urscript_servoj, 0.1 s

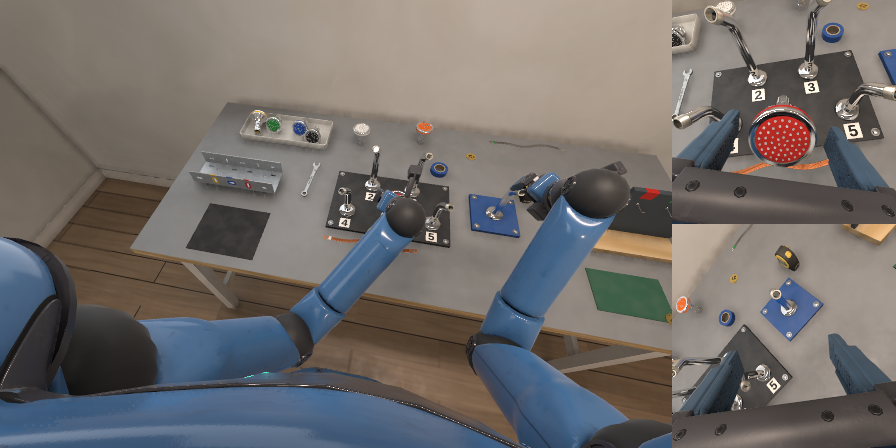R joints 16 21 124 0 -108 -155, 572 -354 286, 59 -16 -79, -57 -78 -26, 94. L joints -38 19 103 -26 -84 -167, 583 -59 196, 71 0 -70, -24 -94 -23, 94. Torso joints 686. Base. Camera 99 13 799, 54 10 -84, 19 -98 0
servoj([0.2744, 0.3630, 2.1704, 0.0016, -1.8792, -2.6970]) # right
rq_move(0) # right
servoj([-0.6716, 0.3232, 1.8017, -0.4561, -1.4665, -2.9189]) # left
rq_move(0) # left
set_torso([0.686])
set_base([0.000, 0.000, 0.0000])

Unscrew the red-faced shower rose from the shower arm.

servoj([-0.6706, 0.3214, 1.8040, -0.4556, -1.4664, -2.9199]) # left
rq_move(109) # left
set_base([0.000, 0.000, 0.0001])
